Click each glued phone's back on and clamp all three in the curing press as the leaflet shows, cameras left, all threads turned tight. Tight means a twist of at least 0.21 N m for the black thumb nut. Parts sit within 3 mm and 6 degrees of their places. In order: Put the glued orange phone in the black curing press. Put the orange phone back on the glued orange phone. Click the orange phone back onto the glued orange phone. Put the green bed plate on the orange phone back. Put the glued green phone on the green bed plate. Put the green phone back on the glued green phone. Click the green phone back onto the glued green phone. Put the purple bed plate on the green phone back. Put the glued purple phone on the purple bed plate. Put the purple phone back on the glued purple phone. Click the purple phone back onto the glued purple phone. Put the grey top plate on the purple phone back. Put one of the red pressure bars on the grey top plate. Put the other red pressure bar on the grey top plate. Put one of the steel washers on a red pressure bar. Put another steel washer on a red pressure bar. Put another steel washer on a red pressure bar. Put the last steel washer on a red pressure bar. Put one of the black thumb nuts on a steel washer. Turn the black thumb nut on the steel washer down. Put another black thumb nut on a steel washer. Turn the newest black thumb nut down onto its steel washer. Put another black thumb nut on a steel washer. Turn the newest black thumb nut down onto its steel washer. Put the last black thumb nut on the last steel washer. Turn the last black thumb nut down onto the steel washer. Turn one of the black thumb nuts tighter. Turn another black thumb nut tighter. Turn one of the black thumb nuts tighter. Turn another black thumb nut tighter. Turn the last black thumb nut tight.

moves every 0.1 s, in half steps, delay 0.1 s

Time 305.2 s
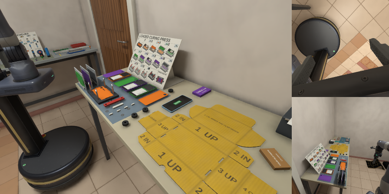C530 R343550401500600500510500401110e306460470

hold
B500498502
B499494507
B498489513
B497483520
B496476527
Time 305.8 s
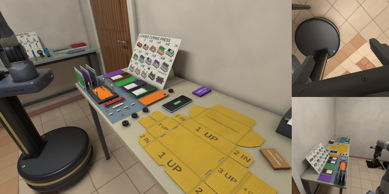C530 R345549400500600500513500401110e306460468

B496470533
B496465539
B495460546
B494456552
B494452556
